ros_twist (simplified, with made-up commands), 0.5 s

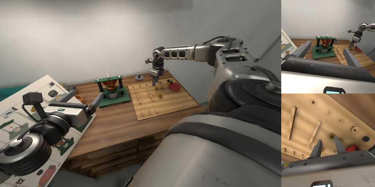R 421 -515 78, 0 0 -100, 26 -97 0, 40. L 431 -88 241, 63 -76 -17, -77 -64 0, 106. Base. Head -44 44. Camera 99 -57 501, 52 -50 -69, -70 -72 0

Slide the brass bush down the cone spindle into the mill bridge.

right_twist: {linear: {x: -0.011, y: -0.028, z: -0.020}, angular: {x: 0.00, y: 0.00, z: 0.00}}
right_gripper: {position: 0.040}
left_twist: {linear: {x: 0.000, y: 0.000, z: 0.000}, angular: {x: 0.00, y: 0.00, z: 0.00}}
left_gripper: {position: 0.106}
cmd_vel: {linear: {x: 0.000, y: 0.000}, angular: {z: 0.000}}
head: {pan: 0.00, tilt: 0.00}
